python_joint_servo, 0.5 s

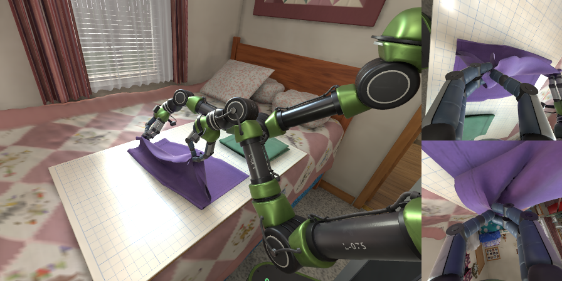R joints 10 45 57 21 -53 -141, 837 -219 131, 32 66 -68, -83 54 15, 0, tips 0 -4 140, 12 8 144, -12 7 144. L joints -41 24 113 -27 -87 -164, 547 -84 202, 28 3 -96, 94 -21 27, 0, tips 0 5 140, 12 -7 144, -12 -8 144. Torso joints 472. Base. Camera 347 438 614, 24 -82 -53, -94 -33 9
right.servo_j([0.169, 0.782, 0.989, 0.368, -0.925, -2.454])
right.gripper.move(0.000)
right.move_thumb(0.000, -0.004, 0.140)
right.move_index(0.012, 0.008, 0.144)
right.move_middle(-0.012, 0.007, 0.144)
left.servo_j([-0.724, 0.412, 1.978, -0.478, -1.511, -2.858])
left.gripper.move(0.000)
left.move_thumb(0.000, 0.005, 0.140)
left.move_index(0.012, -0.007, 0.144)
left.move_middle(-0.012, -0.008, 0.144)
torso.move(0.472)
base.move(0.000, 0.000, 0.000)

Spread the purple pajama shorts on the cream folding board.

right.servo_j([0.200, 0.760, 0.954, 0.422, -0.886, -2.515])
right.move_thumb(0.000, 0.016, 0.128)
right.move_index(0.012, -0.012, 0.134)
right.move_middle(-0.012, -0.011, 0.134)
left.servo_j([-0.783, 0.376, 1.913, -0.521, -1.447, -2.798])
left.move_thumb(0.000, -0.016, 0.128)
left.move_index(0.012, 0.011, 0.134)
left.move_middle(-0.012, 0.013, 0.133)
